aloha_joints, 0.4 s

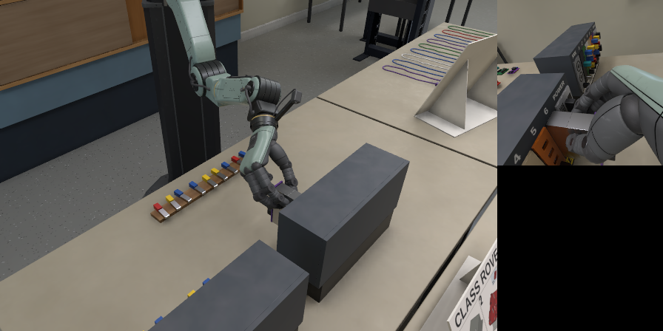R joints -23 31 83 -26 -62 90, 822 244 159, 56 48 -68, 65 -76 -1, 21, tips 19 36 148, 30 76 150, 8 76 149, -14 51 68. Torso joints 617. Base. Camera 1484 89 754, -79 9 -60, 11 99 0
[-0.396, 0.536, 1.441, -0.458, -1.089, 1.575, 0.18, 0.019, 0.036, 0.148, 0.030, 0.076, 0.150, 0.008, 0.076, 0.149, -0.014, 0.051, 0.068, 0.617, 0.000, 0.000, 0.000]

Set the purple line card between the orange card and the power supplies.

[-0.404, 0.568, 1.387, -0.471, -1.071, 1.596, 0.06, 0.023, 0.063, 0.138, 0.028, 0.061, 0.145, 0.008, 0.063, 0.144, -0.014, 0.051, 0.068, 0.617, 0.000, 0.000, 0.000]
